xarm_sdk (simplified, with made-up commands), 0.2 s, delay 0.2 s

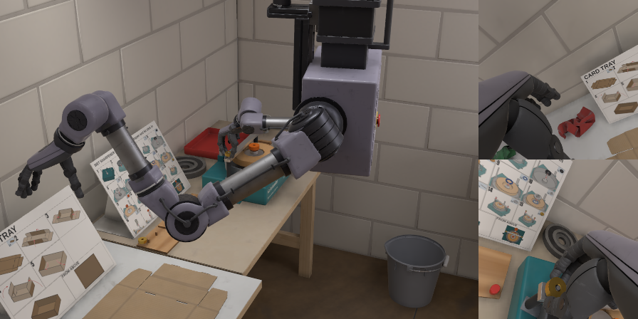R 452 -560 187, 0 1 -100, 84 -54 -1, 22, tips 15 27 124, 22 65 125, 5 64 125, -12 43 56, -28 40 51. L 592 424 527, 0 0 -100, -100 0 0, 96, tips 15 12 123, 26 -105 124, 5 -106 125, -16 -106 122, -40 -102 103. Base. Camera -113 1562 1202, 22 -88 -43, -97 -23 -1
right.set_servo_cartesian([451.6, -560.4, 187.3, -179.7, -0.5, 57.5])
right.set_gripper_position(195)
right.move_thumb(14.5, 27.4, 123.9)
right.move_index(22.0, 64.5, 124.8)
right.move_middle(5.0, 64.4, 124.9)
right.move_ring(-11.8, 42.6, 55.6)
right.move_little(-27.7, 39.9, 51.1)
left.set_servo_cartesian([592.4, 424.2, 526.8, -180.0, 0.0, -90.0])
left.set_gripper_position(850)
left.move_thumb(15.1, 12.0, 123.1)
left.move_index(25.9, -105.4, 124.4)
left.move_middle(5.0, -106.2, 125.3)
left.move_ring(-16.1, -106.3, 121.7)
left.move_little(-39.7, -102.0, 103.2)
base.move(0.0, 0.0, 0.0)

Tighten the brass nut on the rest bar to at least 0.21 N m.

right.set_servo_cartesian([453.4, -562.4, 187.1, -179.9, -0.1, 6.6])
right.set_gripper_position(59)
right.move_thumb(17.6, 47.3, 117.9)
right.move_index(21.0, 57.2, 122.6)
right.move_middle(5.0, 53.8, 120.4)
right.move_ring(-11.6, 42.2, 55.8)
right.move_little(-27.3, 39.5, 51.2)
left.set_servo_cartesian([592.7, 424.7, 527.3, -180.0, 0.0, -90.0])
left.move_thumb(15.0, 12.0, 123.1)
base.move(0.0, 0.1, 0.0)
